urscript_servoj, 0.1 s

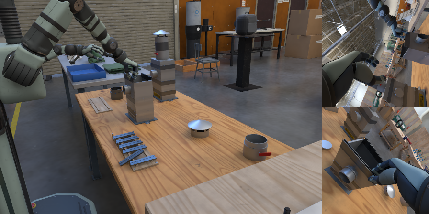R joints 143 6 41 109 35 0 2, 525 -39 237, 1 4 -100, 99 12 1, 0, tips 12 34 105, 19 47 106, 6 46 105, -9 36 47. L joints 147 112 48 132 25 -11 -121, 453 269 317, 75 -30 -58, -27 67 -70, 36, tips 12 -15 105, 20 -64 105, 6 -63 105, -8 -34 56. Torso joints 678. Base. Camera 149 -1202 521, 39 85 -34, 90 -43 -4
servoj([2.4901, 0.1097, 0.7123, 1.8950, 0.6056, -0.0083, 0.0395]) # right
rq_move(255) # right
set_thumb([0.012, 0.034, 0.105]) # right
set_index([0.019, 0.047, 0.106]) # right
set_middle([0.006, 0.046, 0.105]) # right
set_ring([-0.009, 0.036, 0.047]) # right
servoj([2.5592, 1.9469, 0.8443, 2.2998, 0.4384, -0.1993, -2.1054]) # left
rq_move(140) # left
set_thumb([0.012, -0.015, 0.105]) # left
set_index([0.020, -0.064, 0.105]) # left
set_middle([0.006, -0.063, 0.105]) # left
set_ring([-0.008, -0.034, 0.056]) # left
set_torso([0.678])
set_base([0.000, 0.000, 0.0000])

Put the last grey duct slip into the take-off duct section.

servoj([2.4804, 0.1100, 0.7093, 1.8995, 0.6002, 0.0093, 0.0423]) # right
rq_move(253) # right
set_thumb([0.012, 0.050, 0.099]) # right
set_index([0.018, 0.040, 0.103]) # right
set_middle([0.005, 0.037, 0.102]) # right
rq_move(139) # left
set_middle([0.006, -0.064, 0.105]) # left
set_ring([-0.008, -0.034, 0.055]) # left
